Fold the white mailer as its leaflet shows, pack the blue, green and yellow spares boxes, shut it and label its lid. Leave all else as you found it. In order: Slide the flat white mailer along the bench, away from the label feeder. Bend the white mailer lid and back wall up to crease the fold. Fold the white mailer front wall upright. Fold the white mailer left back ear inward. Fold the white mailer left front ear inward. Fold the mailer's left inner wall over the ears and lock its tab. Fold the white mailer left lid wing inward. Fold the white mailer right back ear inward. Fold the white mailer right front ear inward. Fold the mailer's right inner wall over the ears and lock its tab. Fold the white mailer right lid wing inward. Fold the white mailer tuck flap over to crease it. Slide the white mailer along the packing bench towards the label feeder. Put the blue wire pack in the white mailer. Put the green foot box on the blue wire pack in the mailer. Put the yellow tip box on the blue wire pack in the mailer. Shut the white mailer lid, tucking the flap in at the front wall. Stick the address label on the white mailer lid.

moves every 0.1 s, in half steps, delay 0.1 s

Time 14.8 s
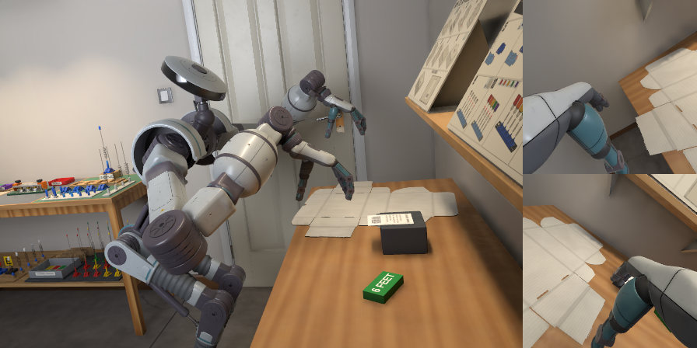C513 R537592552500600500598501480119t521486652i530630654m506630655e442587479 L583572694500600500402500521119t522514652i530370654m506370654e512575789

hold
R500496500 L500496500
R500486500e497482498 L500486500e504500493
R500474500e494466499 L500472500e504492489
R500460500e491452499 L497460501e502480489
R497452501e493446500 L497452501e502470489
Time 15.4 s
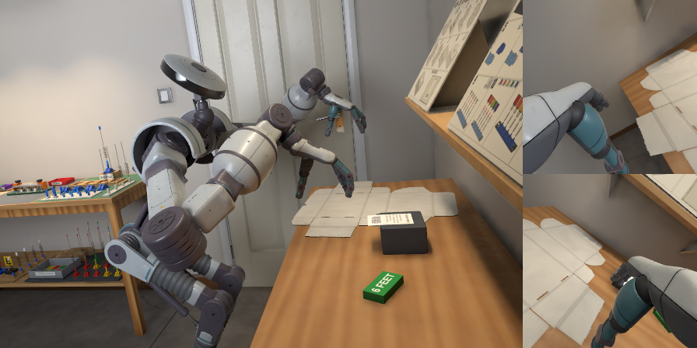C513 R537588552500600500598501480119t521486652i530630654m506630655e442581479 L583568694500600499402500521119t522514652i530370654m506370654e513573787

R497442501e496442500 L498444499e505464487
R500438500e500442500 L500440500501500498500e508462486
R503442499e502446501 L500442500e507462488
R503450499e497452501 L501450498e503464490
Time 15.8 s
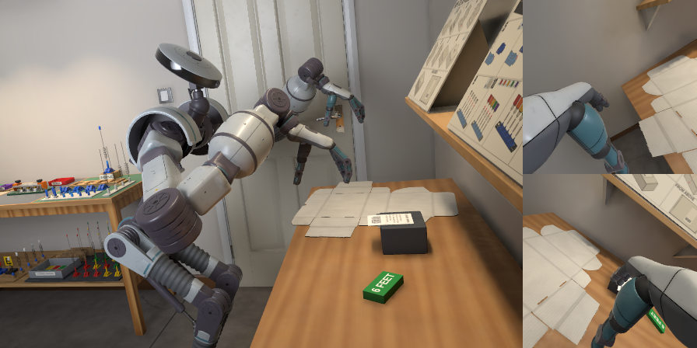C513 R537576552500600500598500480119t521486652i530630654m506630655e442569479 L583556694501600500402501521119t522514652i530370654m506370654e514566784

R500454500e495454501 L502454501e501462494
R500454500499500497500e493452500 L500454500e499460495
R500450500e496450500 L500450500e501460494
R500454500e497454501 L500454500e501462494
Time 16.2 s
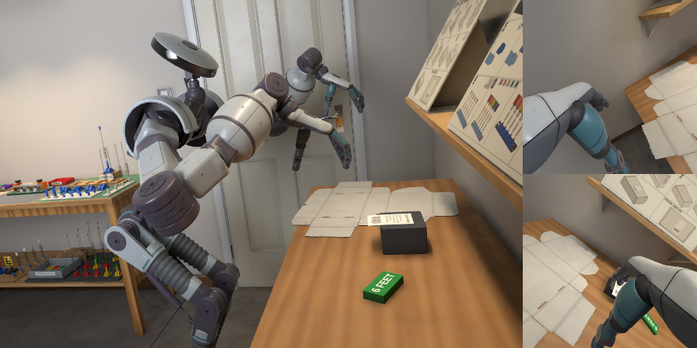C513 R537567552500600500598500480119t521486652i530630654m506630655e441559479 L583546694501600500402501521119t522514652i530370654m506370654e514558783

R500456500e497456501 L500456500e501464494
R500460500e497456501 L500460500e499464495
R500458500e497456501 L500458500e499464495
R500458500e496456502 L500460500e499464495
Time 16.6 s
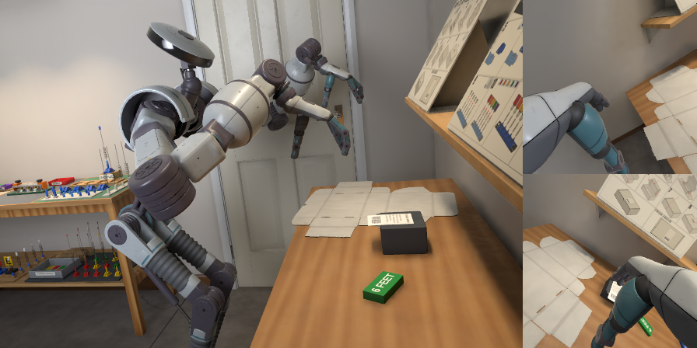C513 R537559552501600500598499480119t521486652i530630654m506630655e441553479 L583538694501600500402501521119t522514652i530370654m506370654e514552782

R500458500e495452501 L500458500e497464494
R500458500e493450500 L500458500e497462494
R500464500e492452502 L500464500e496466495
R500474500501500503500e490458501 L500474500e490470497
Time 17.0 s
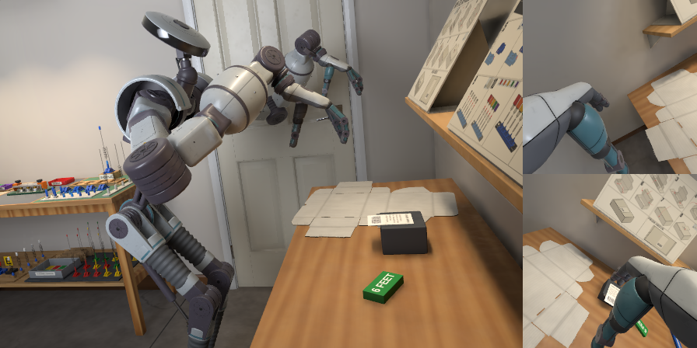C513 R537549552501600500598499480119t521486652i530630654m506630655e439541480 L583528694501600500402501521119t522514652i530370654m506370654e514543781

R500488500e490470501 L503488499499500502500e493484496
R500498500 L503498499e498496496
Le502506497
hold
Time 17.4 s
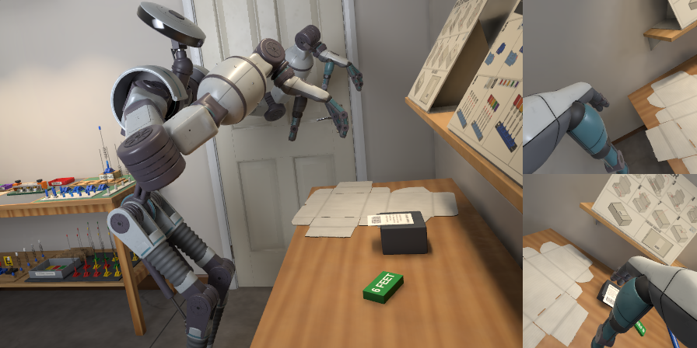C513 R537547552499600500598501480119t521486652i530630654m506630655e438537480 L583527694500600499402500521119t522514652i530370654m506370654e513542780

hold
hold
hold
B492502499
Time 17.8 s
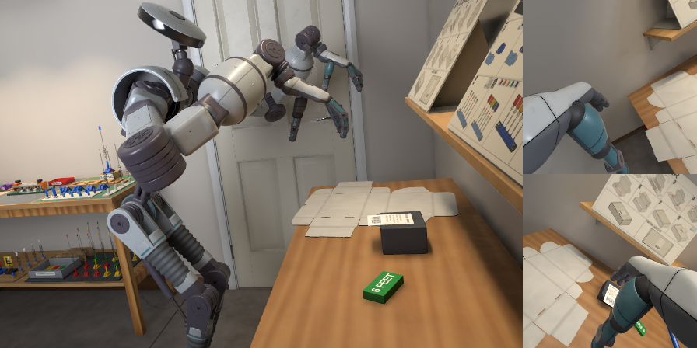C513 R537547552499600500598501480119t521486652i530630654m506630655e438537480 L583526694500600499402500521119t522514652i530370654m506370654e513542780

B478504498
B462507497
B449510496
L484490507 B443512495
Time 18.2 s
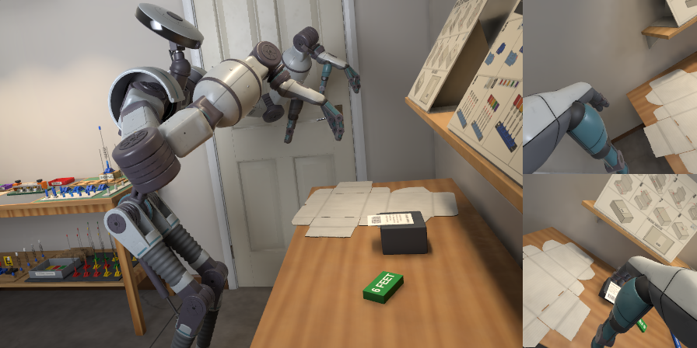C513 R529548555499600501598502480119t521486652i530630654m506630655e425537485 L576527696499600500402499521119t522514652i530370654m506370654e502542784

B445511495
B454509496
B468506497
B485503498
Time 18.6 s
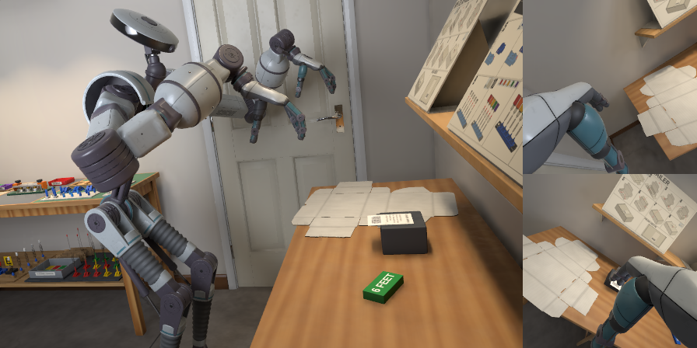C513 R505546563500600500598500478119t521486652i530630654m506630655e405537492 L554526704500600499403501523119t522514652i530370654m506370654e485542791

hold
hold
hold
hold
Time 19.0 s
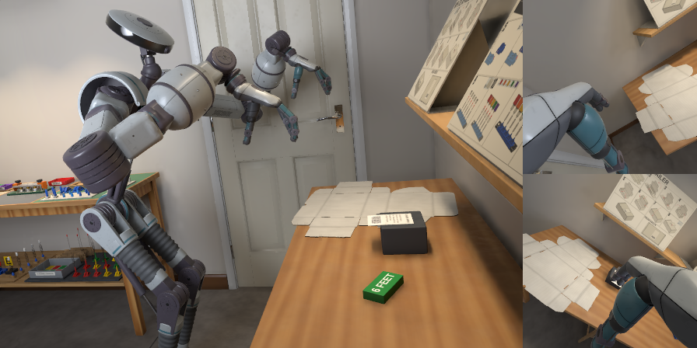C513 R505547562499600500598501478119t521486652i530630654m506630655e404537492 L554527703500600499403500523119t522514652i530370654m506370654e485542791

hold
hold
hold
hold
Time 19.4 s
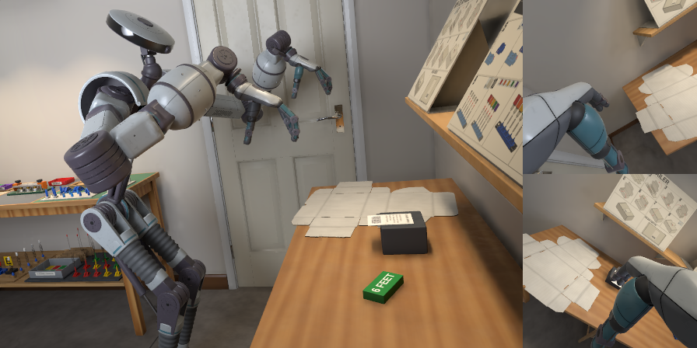C513 R504547563500600500598500478119t521486652i530630654m506630655e404537492 L553526704500600499403500523119t522514652i530370654m506370654e484542791

hold
hold
hold
R501500503
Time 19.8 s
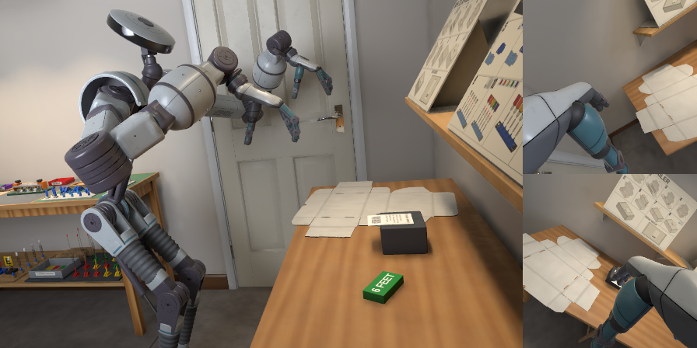C513 R504547563499600500598501478119t521486652i530630654m506630655e404537492 L553527704500600499403500523119t522514652i530370654m506370654e485542791

R504504505503500499500
R508506509505500499500
R511508513510500499500
R515508518514498496500e499504502
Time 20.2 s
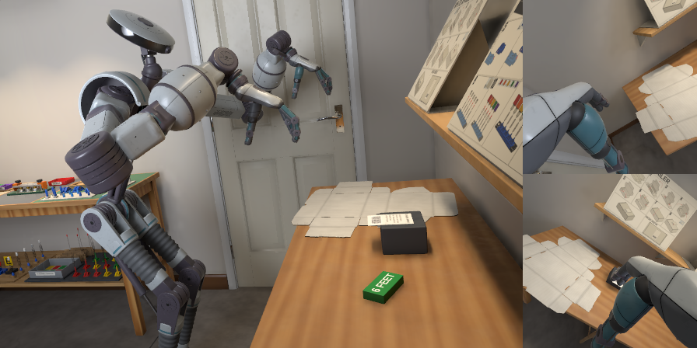C513 R505548564500600503598501478119t521486652i530630654m506630655e404538493 L553527704500600499403500523119t522514652i530370654m506370654e485542791

R517512522515498495500e496504500
R520514525516500496500e499508502
R523516532521500496500e501512503
R527514534524500495500e501516505
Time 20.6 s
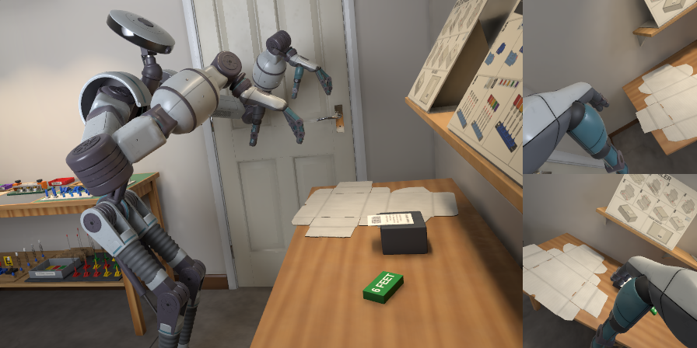C513 R509550569502599514598501479119t521486652i530630654m506630655e405540493 L553526704500600499403500523119t522514652i530370654m506370654e485542791

R527516537526500494500e498516503
R530514540530500492500e497518505
R529516545532502493500e498516503
R532514549536502493500e499520506
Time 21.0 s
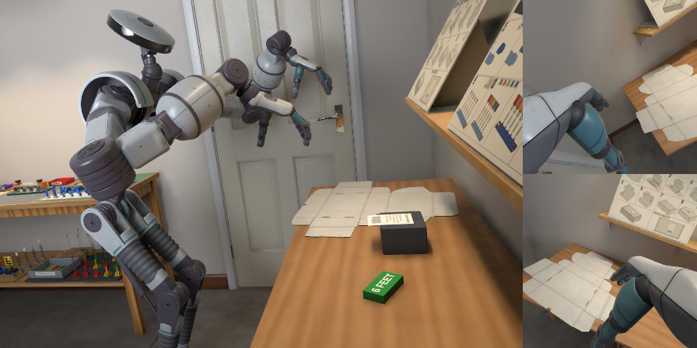C513 R515553578506595532598501479119t521486652i530630654m506630655e405543494 L553527704500600499403500523119t522514652i530370654m506370654e485542791

R532514549538502494500e497522505
R533514547542502495500e496526507
R533510547545504494500e494526506
R535506548547506495500e496524507
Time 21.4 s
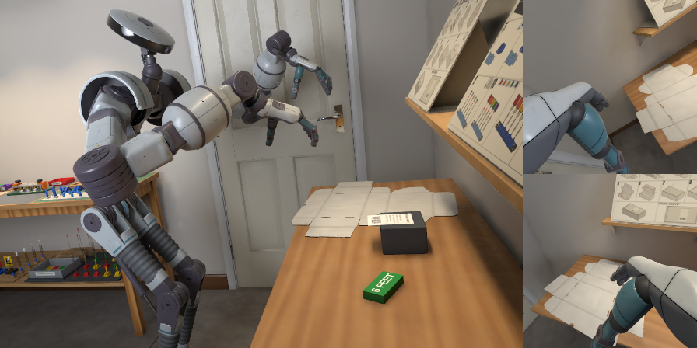C513 R522555589509582556598504478119t521486652i530630654m506630655e405548496 L553527704500600499403500523119t522514652i530370654m506370654e485542791

R534504545550508494500e494530510
R534502541553508496500e492532509
R533502535555510497500e491532511
R534498529557510498500e491532511
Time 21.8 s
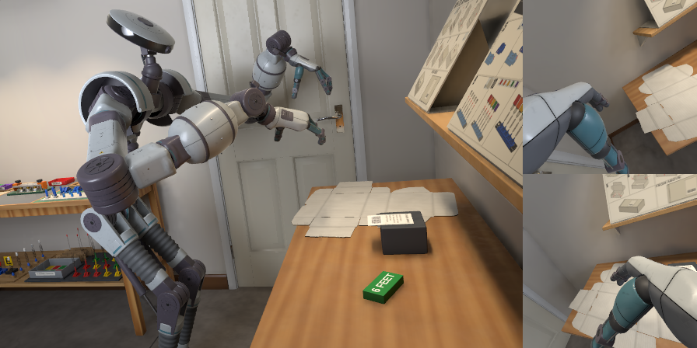C513 R529554599514558580596510476119t521486652i530630654m506630655e404554498 L553527704500600499403500523119t522514652i530370654m506370654e485542791

R534498522559512497500e490536513
R533500515561512498500e490536513
R532498505563514499500e490536513
R530494496564514500500e489536515
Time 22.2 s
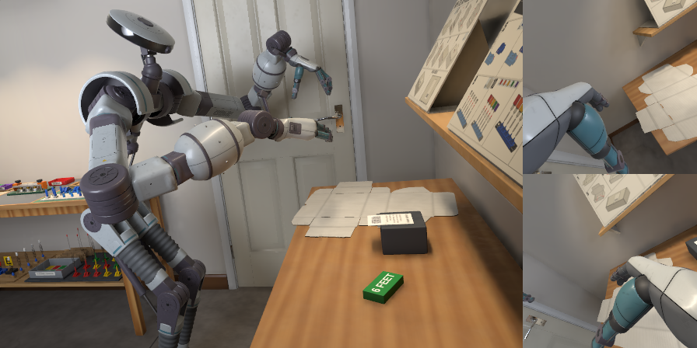C513 R536552604521522595595520474119t521486652i530630654m506630655e403560500 L553527704500600499403500523119t522514652i530370654m506370654e484542791

R528496488569516501500e490538517
R528488479574516504500e492538518
R529484470584514507500e497540521
R530474460597514512500e503542523
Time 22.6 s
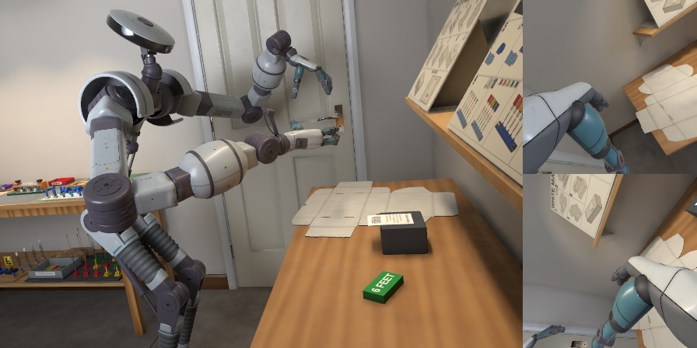C513 R542548601531475592591534478119t521486652i530630654m506630655e402567503 L553526704500600499403500523119t522514652i530370654m506370654e484542791

R536468449611512520500e513542526
R538464443618506524500e522536526
R542466443619502525500e528530528
R543480446616498528500e533526526
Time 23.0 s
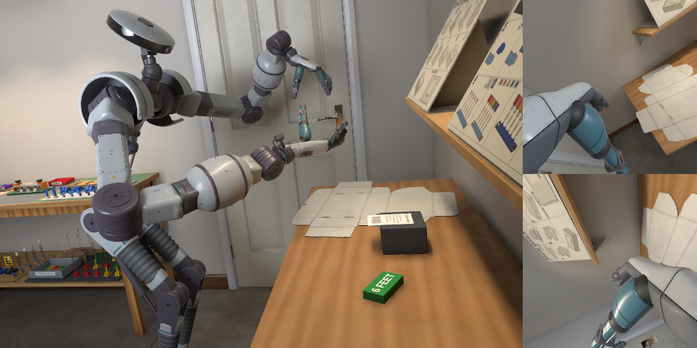C513 R550539588544425549584554507119t521486652i530630654m506630655e405575509 L553526704500600499403500523119t522514652i530370654m506370654e485542791

R544492452611496527500e536522526
R544510456608496528500e537520524
R543522462607496527500e539514525
R541540473606496529500e539514525
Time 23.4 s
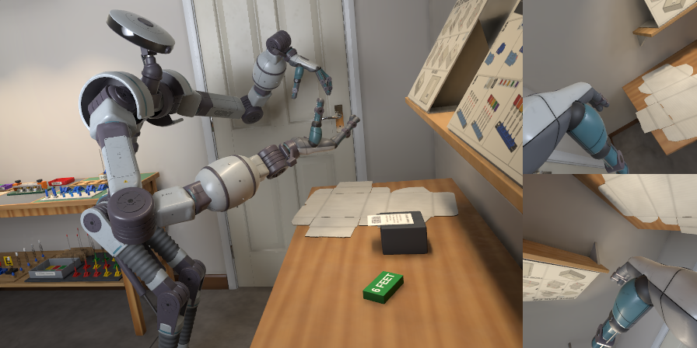C513 R560538576560421487573547550119t521486652i530630654m506630655e412579514 L553526704500600499403500523119t522514652i530370654m506370654e485542791

R538550483603498530500e539512525
R534566494600500530500e538512527
R528572504596502530500e536510526
R521580515593504531500e536508526
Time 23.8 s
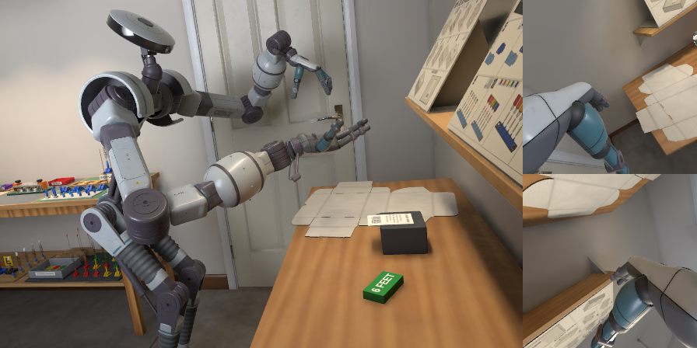C513 R568552571573461443566515574119t521486652i530630654m506630655e420582519 L553526704500600499403500523119t522514652i530370654m506370654e485541791

R516584528590504532500e535508523
R507584539587506534500e534508525
R501582547582508534500e534506525
R494578550578512533500e534504522
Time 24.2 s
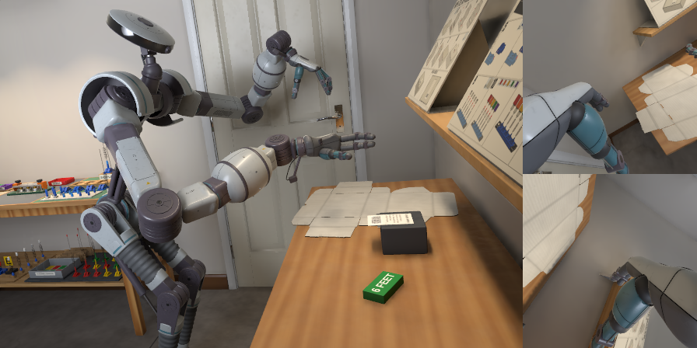C513 R570571576572518434569484571119t521486652i530630654m506630655e427584524 L553527704500600499403500523119t522514652i530370654m506370654e485542791

R486574548572516535500e532502521
R482566543568520537500e531498518
R477554531564524537500e530492515
R474544513558532536500e527490509
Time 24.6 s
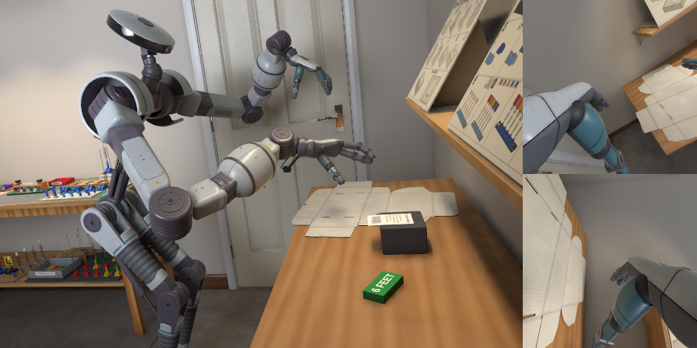C513 R566588586554565447582472549119t521486652i530630654m506630655e433584528 L553526704500600499403500523119t522514652i530370654m506370654e485542791

R473530491549536535500e525486505
R474516473541540533500e522482501
R475506460532540528500e518480497
R474498453525540524500e516480493
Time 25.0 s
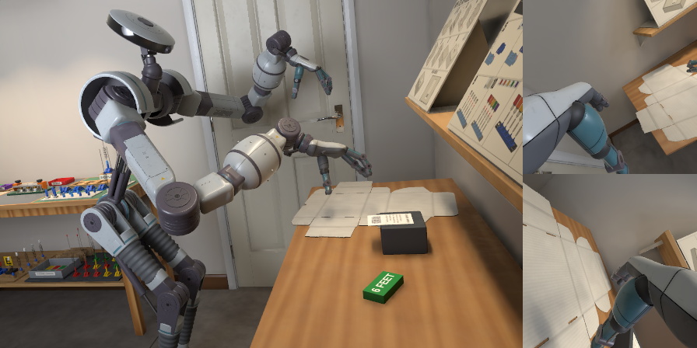C513 R559595585524590462597482518119t521486652i530630654m506630655e437581529 L553526704500600499403500523119t522514652i530370654m506370654e484541791

R476490447519536523500e514480492
R477486448516534521500e511480493
R478484450513532517500e511482493 L500500500
R478482455510530515500e509482492
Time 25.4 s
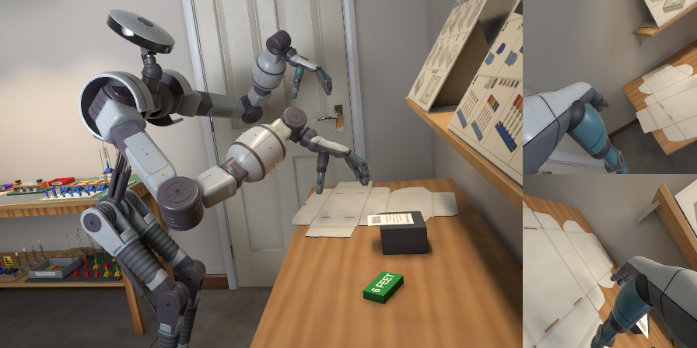C513 R554593575502596472600496491119t521486652i530630654m506630655e439577527 L553526704500600499403500523119t522514652i530370654m506370654e484542791

R477484459508528514500e508484493
R483482462506524513500e507484495
R484486468506520510500e507486495
R485488475504518509500e506488494
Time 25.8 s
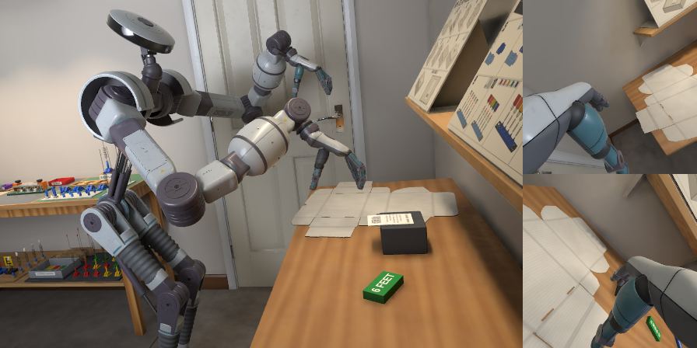C513 R549590567490597478597505474119t521486652i530630654m506630654e440575526 L553526704500600499403500523119t522514652i530370654m506370654e484542791

R487488479503516506500
R489490482503512506500
R491492488501508505500
R495496493501504503500
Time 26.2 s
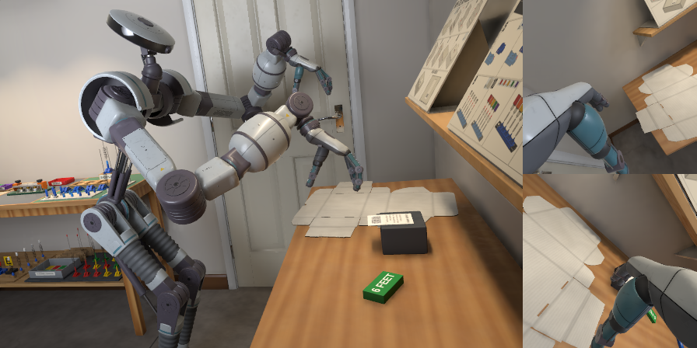C513 R546588563482597483592511464119t521486652i530630654m506630654e440573525 L553527704500600499403500523119t522514652i530370654m506370654e484542791

hold
R500500500
hold
hold
R500520500 L512524484503502499500
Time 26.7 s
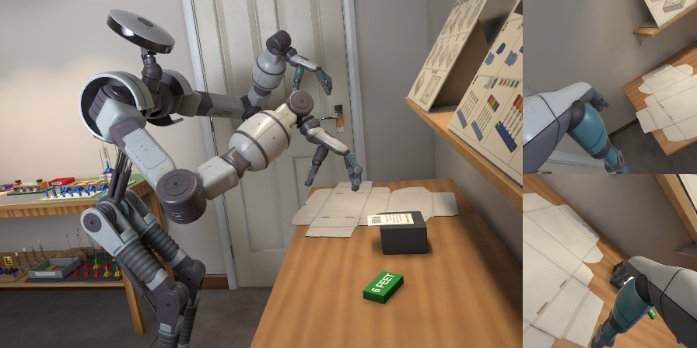C513 R545587562481597483592512462119t521486652i530630654m506630654e440573525 L553527704500600499403500523119t522514652i530370654m506370654e484542791

R500540500 L525550468506502501500
R501564498 L536576454508504502500
R502572497 L544584447510504503500
R501566498e481520501 L545590445511504502500
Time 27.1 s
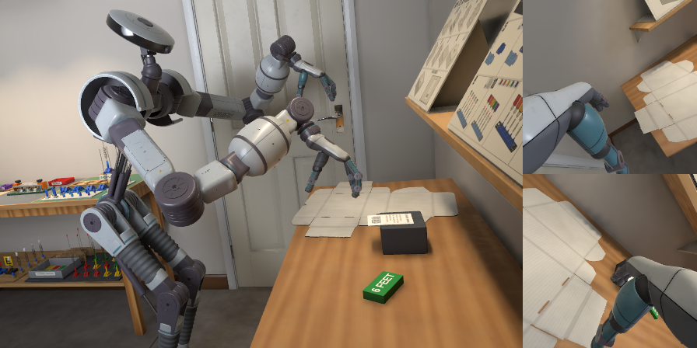C513 R545596562481597483592512462119t521486652i530630654m506630654e437577525 L558537697499600503403498525119t522514652i530370654m506370654e488547785

R500550500500500500500e486512501 L543588446511504502500
R500526500 L543588446510506499500
L543586446510506499500
L543590446511506502500
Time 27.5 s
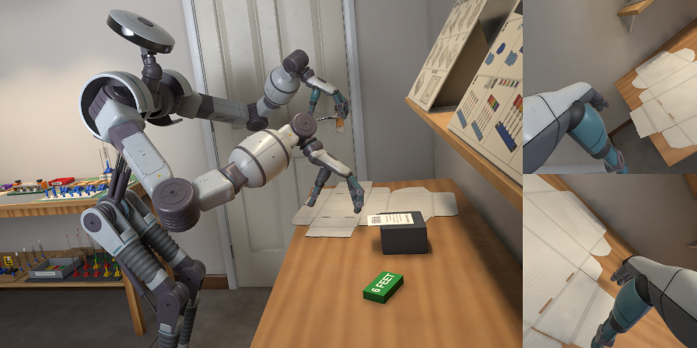C513 R546605562481597483592512462119t521486652i530630654m506630654e435578526 L567555687498599511404495528119t522514652i530370654m506370654e493554775

L543590446511504502500
L544590444511504502500
L544588444510504499500e518524448
L543588446510506499500
